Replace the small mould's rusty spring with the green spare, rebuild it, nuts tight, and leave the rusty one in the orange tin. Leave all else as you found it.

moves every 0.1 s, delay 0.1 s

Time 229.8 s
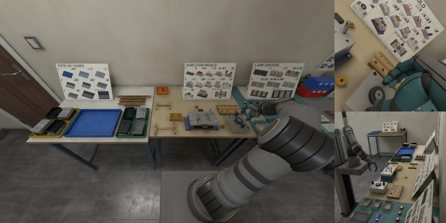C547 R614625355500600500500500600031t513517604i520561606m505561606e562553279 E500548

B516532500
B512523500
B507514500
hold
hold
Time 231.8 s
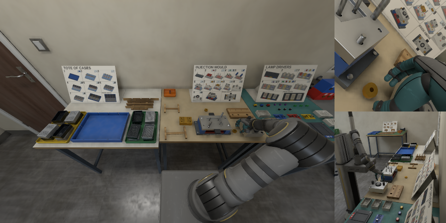C547 R619656354500600500500500600037t513515604i520564606m505564606e578563283 E500548

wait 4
R499500501
hold
hold
R496504502
R494508504
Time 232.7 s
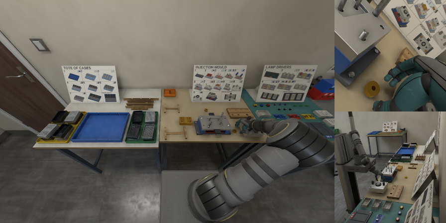C547 R619657354500600500500500600037t513515604i520564606m505564606e578563283 E500548

R492513505500500501500
R493516505
R496516503
R498514502
R500509501
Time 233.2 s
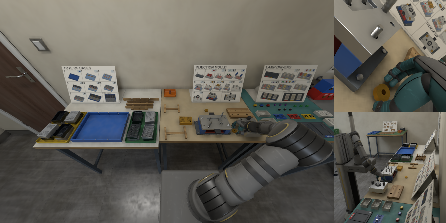C547 R616664355499600500500500600037t513515604i520564606m505564606e581566284 E500548

hold
hold
Rt500503500i500497500m500496500
Rt500509500i500491500m500491500
Rt500512500i500487500m500487500
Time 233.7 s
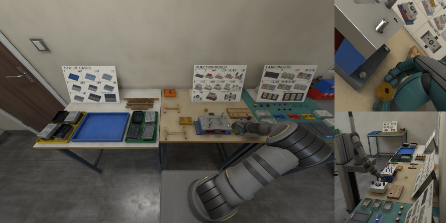C547 R616664356499600500500500600031t513517604i520561606m505561606e581567284 E500548

Rt500512500i500488500m500488500
Rt500502500i500496499m500499499
Rt501506498m500497498
Rt501513496i499496498m500495497
Rt502518494i499493497m499492496
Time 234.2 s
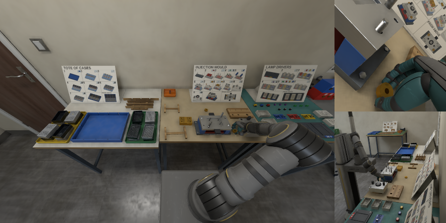C547 R616665355499600500500500600021t513522605i520555605m506556606e581567284 E500548

Ri499492498
Ri499491497m499490496
Ri499491498
hold
hold
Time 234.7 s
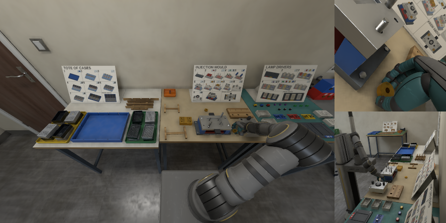C547 R616665356499600500500500600019t513523604i520554605m505555605e581567284 E500548

R500493500
R499485500
R498471500500494500500
R495460500500486500500
R490457501500469500500
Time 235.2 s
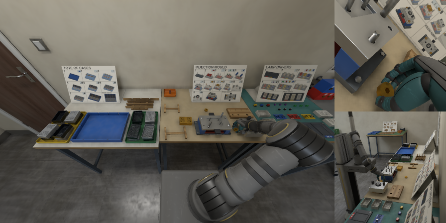C547 R616656355500600500493500600019t513522604i521554605m505555605e578563283 E500548

R485462501500453500500
R482471500500442500500
R482477500500439500500t501517495m500492497
R481482500500438500500
R481485500499438500500
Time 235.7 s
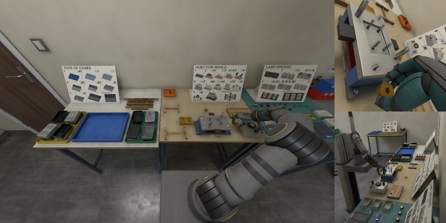C547 R608643356501600500424500564019t513522604i521554605m505555605e582568287 E500548

R480486500499437500500
R481487500499438501500
R482490500499442501500
R484495500499450501500
R489503500500465500500
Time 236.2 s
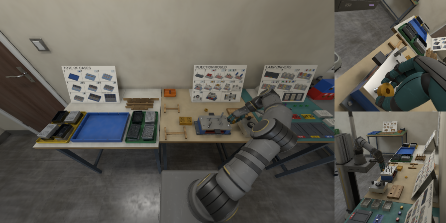C547 R601638355500600500402500481019t513523604i521553605m505555605e582580300 E500548

R493509500500481500500
R497509500500492500500
hold
hold
hold
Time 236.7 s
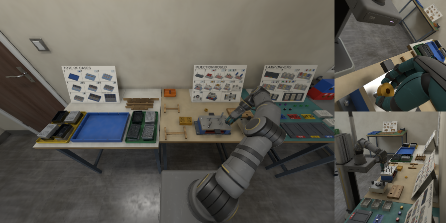C547 R599641355500600500407500464019t513523604i521553605m505555605e581582302 E500548

R500501500499501499500
R500501500499501498500
R500501500499500498500
hold
R500501499
hold
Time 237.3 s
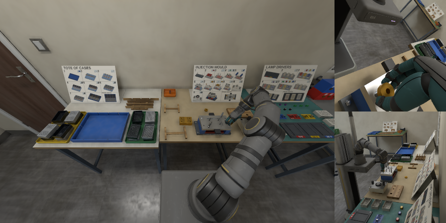C547 R599641355502600499407502464019t513523604i521553605m505555605e581582303 E500548

R500502500
R500502500
hold
R500502500
hold
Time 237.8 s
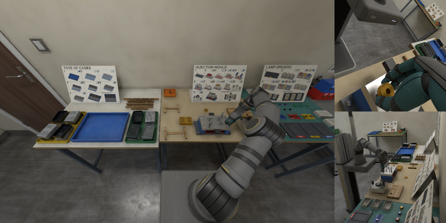C547 R599642355502600499407502464019t513523604i521553605m505555605e581582303 E500548

hold
hold
R500500500
R500499500
R500498500
R500497500
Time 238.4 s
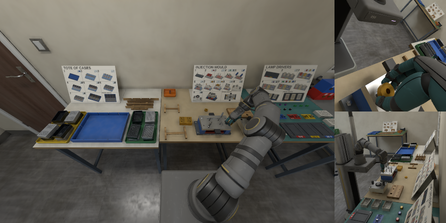C547 R599642355502600499407502464019t513523604i521553605m505555605e581582303 E500548

hold
hold
hold
R499499501499500499500
R498500501t500517495i498492497m501492497
hold
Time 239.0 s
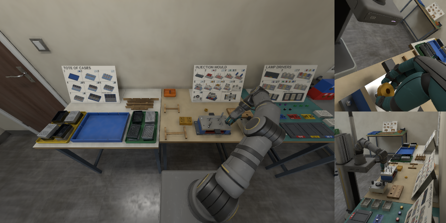C547 R599641355503600498407502464019t513523604i520553605m505555605e581582303 E500548

hold
R499500500
R499501500
hold
R500502500
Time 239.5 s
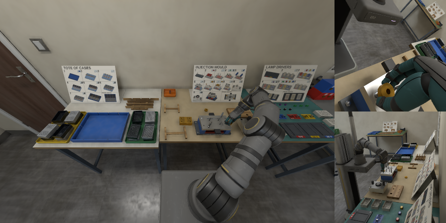C547 R598642355503600498407502464019t512523604i520553605m506555605e581581303 E500548

R500502500
R500502500
R500502500
hold
Rt503517495i498493498
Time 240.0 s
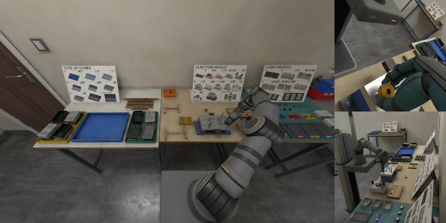C547 R599642355503600498407502464019t511523604i520553605m506555605e581582303 E500548

hold
hold
R500500500
R500499500
R500498500
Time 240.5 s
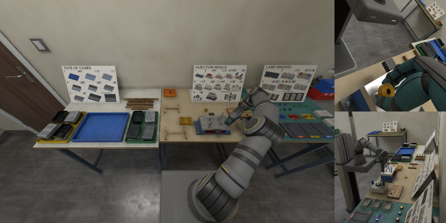C547 R599642355503600498407502464019t512523604i519553605m506555605e581581303 E500548

R500497501
hold
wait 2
R500500499
R500500499500500501500
R501500499500500502500
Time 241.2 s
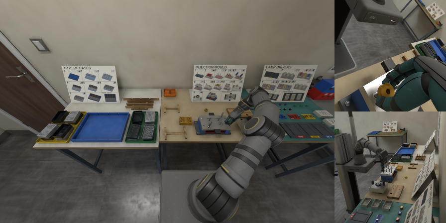C547 R599641355503600498407502464019t512523604i519553605m506555605e581581303 E500548

R501500499500500503500
hold
hold
R500500500
R500501500
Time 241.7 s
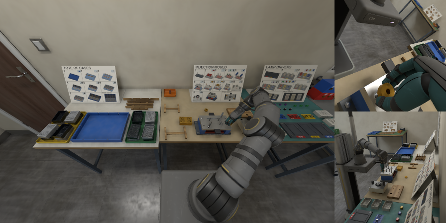C547 R599641355500600498407500464019t512523604i519553605m506555605e581583303 E500548

R500502500
R500502500t503517495i499493498
R500502500
R500502500
hold
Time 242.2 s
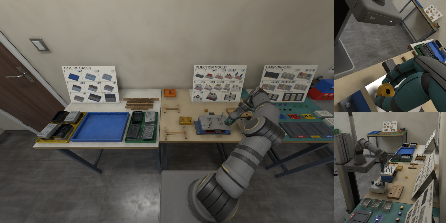C547 R599642355500600498407500464019t513523604i520553605m506555605e581583303 E500548

hold
hold
R500501500t502516495m499492498
R500503500501500500500t501514496i499494498m499493498
R500504500t501512497i499495499m499494499
R500504501502502500500t501510497m500495498
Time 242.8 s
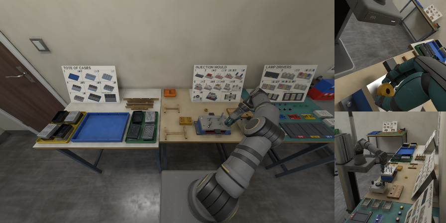C547 R599644355500600499407500464019t514523604i520554605m505555606e582583303 E500548

R500503501501512500500t500509498i499496499
R499501501501525500500t500507498i499496499m500496498
R499501501500544500500
R499501501500559500500t500509498m500495499
R499501501500568500500t500512497i499494498m500494498
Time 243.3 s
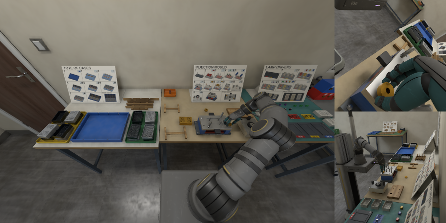C547 R598644355500600500400500508020t514522604i520554606m505555605e582575295 E500548

R499501501500570500500t500517496i499492498m500492498
R499501502501571500500t500517495
R500501502501571500500t501517495i499494498
R500501502500571500500t501515496i499495498m500495498
R500501502500569500500t500512497i499497499m500496499
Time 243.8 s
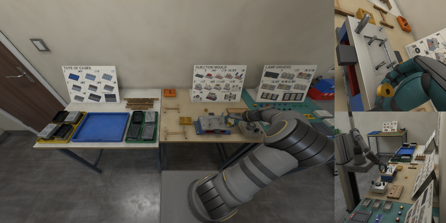C547 R598644356500600500460500592019t513522604i520553605m506554606e570557281 E500548

R500501501500562500500t500510498i499498500m500497499
R500501501500553499500t500509498
R500502501499546499500t501508498
R500502501499540499500
R500502502500535499500t501506499i500497499m500496499
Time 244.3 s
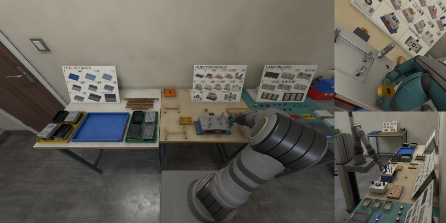C547 R598644355500600499540501591020t512522604i520554606m506556606e554550280 E500548

R500502502500530500500t501507499
R500502502500528500500t502508498m499494498e469503519
R500502501499529499500t502510498i499496499
R501502501498537499500e460510528
R501501501498545498500t502510498
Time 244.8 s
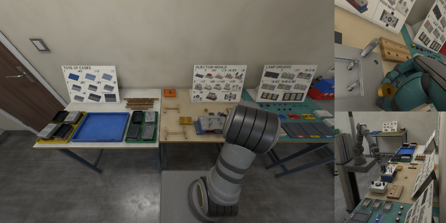C547 R598644356498600501578501563020t512523604i520554606m505556606e540551288 E500548

R502500501498554498500t502511498i499495499m500493498
R502500501499561498500
R502500501499567498500t502510497
R501500501499570498500t501508498i499497499m500495499
R500500501498571499500t501507498i499498499m500496499
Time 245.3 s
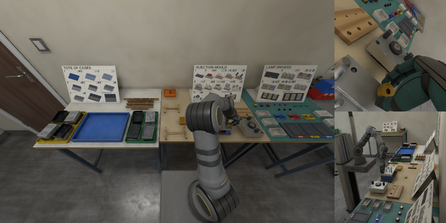C547 R599644356499600502597501475020t513522605i520553606m505555606e524565307 E500548

R500500501498570499500t501506499i500499499m500497499
R500501501498570500500t501505499
R500501500499570500500t501506499
R500501500499566501500t502509498i499497499m500494498
R499501500499555501500t502511497i499495499m500492497
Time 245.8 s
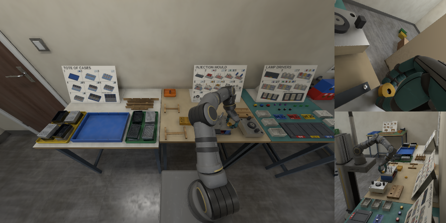C547 R599644356501600502525501403020t512523604i520554605m506557606e538584322 E500548

R499500500498540501500t502512497m499491497
R499500500498522501500i499494499
R499500501499509501500t502511497
Rt502510497i499495499m500492497
Rt501509498
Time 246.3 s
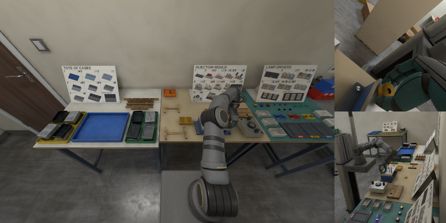C547 R599644355501600500489500401019t513523604i520554606m505556606e548590323 E500548

Rt501508498i499496499m500493498
R499500501500495500500t500505499i499497499m500496499
R498500502500483500500t500501500i500499500m500499500
R498500502500467500500t500499500i500501500m500501500
R498500502499449500500t500498500i500501500m500502500
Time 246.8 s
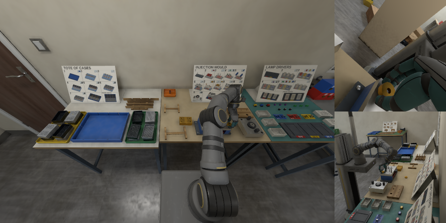C547 R599645356501600501505501400021t514523604i520556606m505558606e544587323 E500548

R499499501499435500500t499498500i500501500m500502500
R499499500499427500500t499497500i500502500m500502500
R499498500499425499500t499494500i500507499m500505499
R499499500499425499500t499495500i500506499
R499499500499425499500m500503499
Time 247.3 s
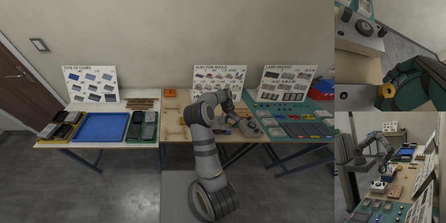C547 R599644356500600501588501453032t513517604i520562605m505563606e525570311 E500548

R499500499499424499500i500501500
R498500499499428499500m500499500
R498501499499439499500
R499500500499450499500
R500500501500456500500
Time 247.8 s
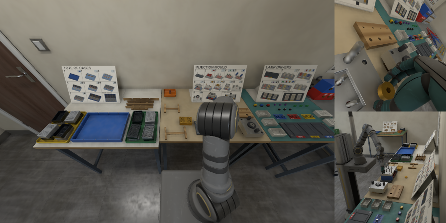C547 R598645355500600499588501547034t513516604i520563605m505563606e534553292 E500548

R500499501500461500500e542487471
R501497500501466500500
R500497500500469499500e532496478
R501498500500471500500
R500499501500471500500
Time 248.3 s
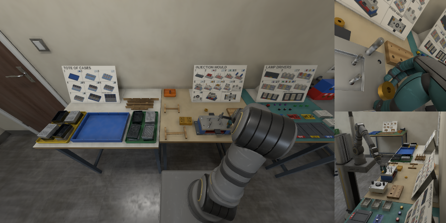C547 R598645355500600499554501584034t513516604i520563605m505563606e550550282 E500548

R500499501500467500500
R500499501500457501500
R500498502501446501500e539512494
R501498502501436501500
R501498502501430501500
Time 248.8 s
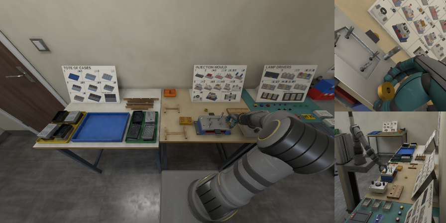C547 R598644356501600499489501599034t513516604i520563605m505563606e565553278 E500548

R501500501501427501500
R501500500500425501500
R501501499499425501500
R501501499499425500500
R501502499498426500500
